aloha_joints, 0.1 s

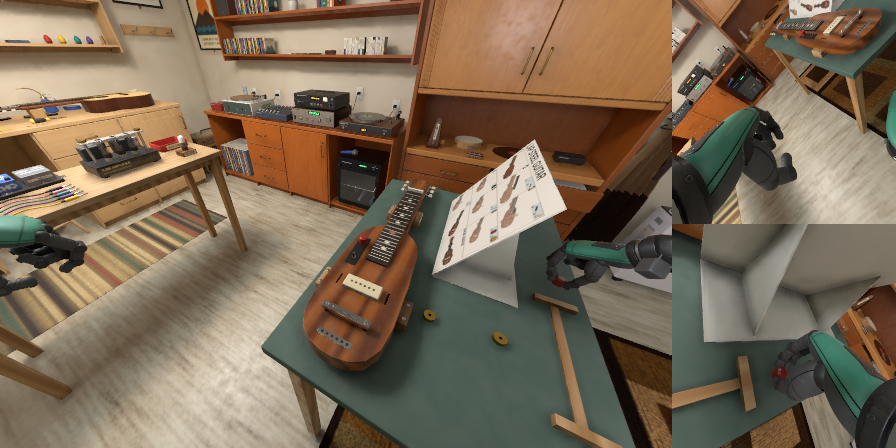R joints 43 88 -48 82 114 -45 -40, 477 -535 863, 1 -1 -100, 94 35 1, 13, tips 15 32 125, 24 58 125, 6 60 126, -10 40 58, -21 40 52. L joints 98 108 -81 109 118 -71 -44, 365 450 1005, 0 0 -100, -73 68 0, 13, tips 17 -27 106, 17 -67 108, 6 -43 74, -10 -40 66, -21 -39 59. Torso joints 224. Base. Head 0 30. Camera 136 0 1292, 79 0 -61, 0 -100 0
[1.712, 1.880, -1.420, 1.894, 2.058, -1.241, -0.771, 0.13, 0.017, -0.027, 0.106, 0.017, -0.067, 0.108, 0.006, -0.043, 0.074, -0.010, -0.040, 0.066, -0.021, -0.039, 0.059, 0.744, 1.543, -0.839, 1.423, 1.984, -0.781, -0.697, 0.13, 0.015, 0.032, 0.125, 0.024, 0.058, 0.125, 0.006, 0.060, 0.126, -0.010, 0.040, 0.058, -0.021, 0.040, 0.052, 0.224, 0.000, 0.000, 0.000, 0.000, 0.524]

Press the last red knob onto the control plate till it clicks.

[1.712, 1.879, -1.420, 1.894, 2.058, -1.241, -0.771, 0.14, 0.017, -0.028, 0.106, 0.017, -0.066, 0.107, 0.006, -0.044, 0.073, -0.010, -0.040, 0.066, -0.021, -0.039, 0.060, 0.686, 1.685, -0.883, 1.637, 2.079, -0.676, -0.703, 0.00, 0.016, 0.051, 0.118, 0.022, 0.051, 0.122, 0.006, 0.049, 0.120, -0.010, 0.041, 0.057, -0.021, 0.041, 0.051, 0.224, 0.000, 0.000, 0.000, -0.001, 0.524]
